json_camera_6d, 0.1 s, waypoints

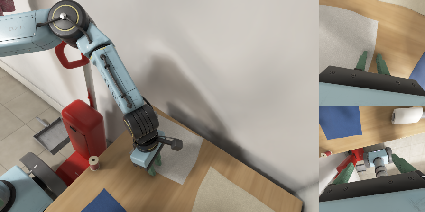R -335 211 346, -15 62 77, -56 59 -58, 110. L -14 191 647, 15 73 66, -47 64 -60, 28. Camera 636, 15 -62 -77
{"right": {"position": [-0.335, 0.211, 0.346], "rotation": [0.814, 0.519, -0.261, -0.562, 0.585, -0.585], "gripper": 0.110}, "left": {"position": [-0.014, 0.191, 0.647], "rotation": [0.867, 0.222, -0.446, -0.475, 0.642, -0.603], "gripper": 0.028}}

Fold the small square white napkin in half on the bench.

{"right": {"position": [-0.335, 0.211, 0.346], "rotation": [0.814, 0.519, -0.261, -0.562, 0.585, -0.585], "gripper": 0.110}, "left": {"position": [-0.015, 0.195, 0.651], "rotation": [0.868, 0.224, -0.444, -0.475, 0.640, -0.604], "gripper": 0.028}}
